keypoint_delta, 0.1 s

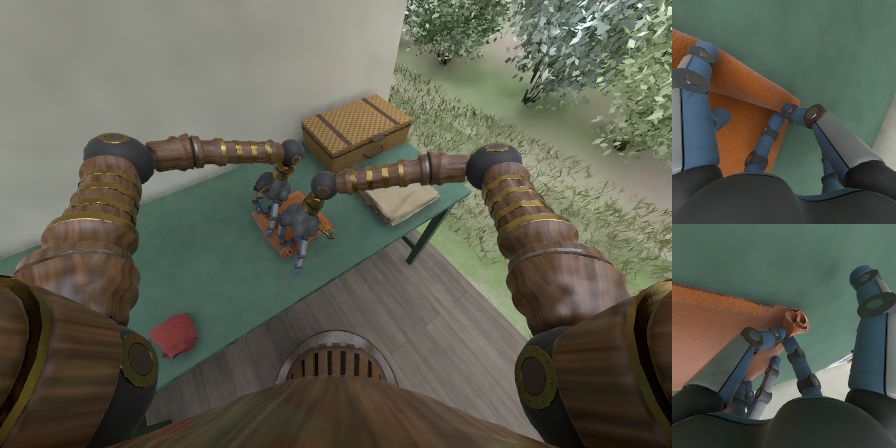R -176 712 390, -51 83 -21, -77 -56 -32, 0, tips 0 -10 180, 116 0 177, 0 10 182, -115 0 177. L -292 712 541, -53 82 -22, -76 -57 -32, 1, tips 0 8 180, 116 0 177, 0 -12 180, -115 0 177. Base. Head 0 56. Camera 1553, 0 83 55, 100 0 0

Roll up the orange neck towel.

R499500500500499499507505502t500511494i503500499m500483490r497500498 L498498499509508504503502501t500490494i503500499m500515491r497500498 B500500500
